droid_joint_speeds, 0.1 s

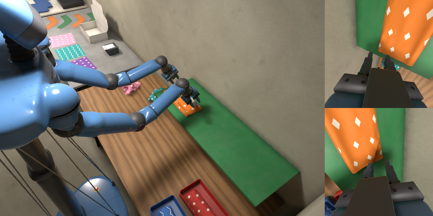R joints -10 48 62 -5 -79 -81, 791 -116 372, 51 0 -86, 86 1 51, 36. L joints -9 50 57 -5 -77 -81, 805 122 373, 52 0 -85, -85 0 -52, 36. Torso joints 845. Base. Camera 82 -854 1348, 38 59 -72, 85 -52 2

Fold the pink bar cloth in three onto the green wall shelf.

[0.03, -0.10, 0.40, 0.02, -0.29, -0.05, 0.61, 0.02, -0.17, 0.53, 0.01, -0.35, -0.05, 0.61, 0.000, 0.000, 0.000, 0.00]
